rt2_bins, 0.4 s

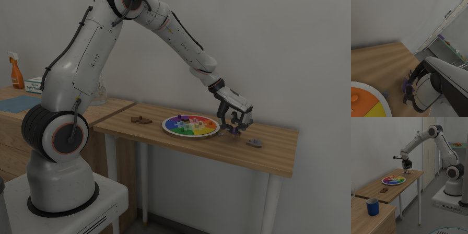R 679 -219 38, 0 -1 -100, 42 -91 1, 0, tips 24 51 154, 26 80 156, 9 62 94, -14 58 83, -30 58 75. Base. Camera -297 -545 469, 80 49 -35, 53 -85 2

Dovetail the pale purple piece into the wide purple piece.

0 132 158 140 131 128 215 255 128 128 128 128 128 128 128 130 125 127 130 125 127 129 126 128 128 128
